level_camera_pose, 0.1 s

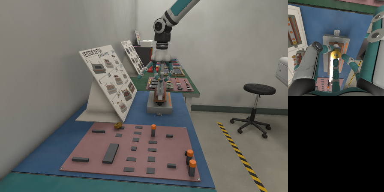R 90 218 919, 0 100 0, 61 0 -80, 35, tips 0 -25 146, 113 -36 129, 15 21 146, -15 20 146, -112 -36 130. Camera 322, 1 32 95, 100 -2 0
R523554480500600500561500420035t500500500i500500500m500500500r500500500l500500500

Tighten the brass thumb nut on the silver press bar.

R522554480500600500560500420035m499499500r501499500
